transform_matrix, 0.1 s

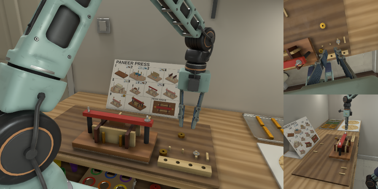R 442 -271 154, -1 1 -100, 0 -100 -1, 29. Base. Camera -159 -254 466, 91 23 -35, 26 -97 3
matrix: 1.000 -0.001 -0.007 0.442 -0.001 -1.000 0.010 -0.271 -0.007 -0.010 -1.000 0.154; gripper: 0.029
base: 0.000 0.000 0.000

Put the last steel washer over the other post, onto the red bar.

matrix: 1.000 -0.003 -0.001 0.445 -0.003 -1.000 0.001 -0.294 -0.001 -0.001 -1.000 0.105
